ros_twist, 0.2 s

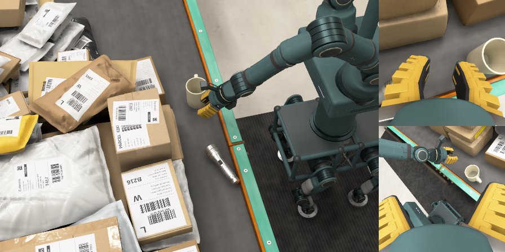R 480 -143 489, 28 69 -67, 74 -60 -31, 87. L 617 105 145, 59 -26 -77, -40 -92 0, 35. Camera 866 1208 1679, -10 -56 -82, -98 22 -3

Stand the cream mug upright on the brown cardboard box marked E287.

right_twist: {linear: {x: 0.000, y: 0.000, z: 0.000}, angular: {x: 0.00, y: 0.00, z: 0.00}}
right_gripper: {position: 0.087}
left_twist: {linear: {x: 0.008, y: -0.080, z: -0.006}, angular: {x: 0.00, y: 0.00, z: 0.00}}
left_gripper: {position: 0.033}
